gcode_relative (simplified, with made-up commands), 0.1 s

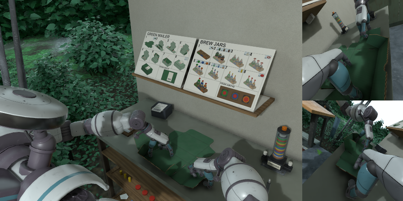R 698 -256 7, 2 12 -99, 16 98 12, 26, tips 25 26 134, 25 91 135, 8 54 93. L 732 12 21, 0 1 -100, -58 82 0, 67, tips 21 1 154, 21 -118 155, 8 -54 91. Camera -79 -652 918, 67 58 -46, 63 -77 -7

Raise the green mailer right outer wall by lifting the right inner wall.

T1 G91 G1 X0.7 Y3.8 Z-0.3 A0.0 B0.0 C0.0 S25.5
T2 G91 G1 X0.0 Y0.1 Z0.0 A0.0 B0.0 C0.0 S67.6
